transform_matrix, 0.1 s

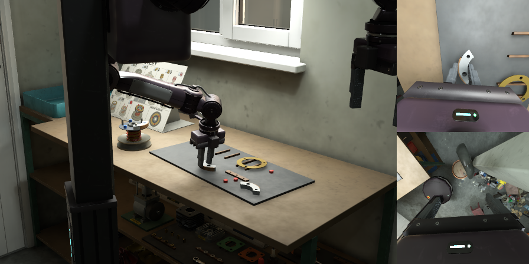R 343 -495 1227, 0 0 -100, 0 -100 0, 110. L 310 300 832, -4 17 -98, 97 25 0, 24. Base. Camera -236 -1201 1466, 31 90 -31, 94 -33 0
right matrix: 1.000 0.000 -0.002 0.343 0.000 -1.000 0.001 -0.495 -0.002 -0.001 -1.000 1.227; gripper: 0.110
left matrix: -0.243 0.969 -0.041 0.310 0.954 0.247 0.172 0.300 0.176 0.002 -0.984 0.832; gripper: 0.024
base: 0.000 0.000 0.000

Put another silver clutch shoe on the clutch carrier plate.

right matrix: 1.000 0.000 -0.001 0.343 0.000 -1.000 0.000 -0.496 -0.001 0.000 -1.000 1.227
left matrix: -0.243 0.969 -0.039 0.310 0.954 0.247 0.171 0.300 0.176 0.004 -0.984 0.846; gripper: 0.001
